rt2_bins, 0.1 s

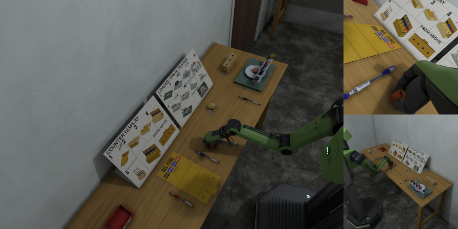R 606 -137 23, 0 0 -100, 100 5 0, 17, tips 15 30 124, 24 61 126, 6 62 125, -10 40 62. Base. Camera 508 559 1294, 24 -55 -80, -96 -26 -11

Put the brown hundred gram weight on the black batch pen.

0 128 127 136 128 128 128 251 128 128 128 128 128 128 128 128 128 128 128 127 128 128 128
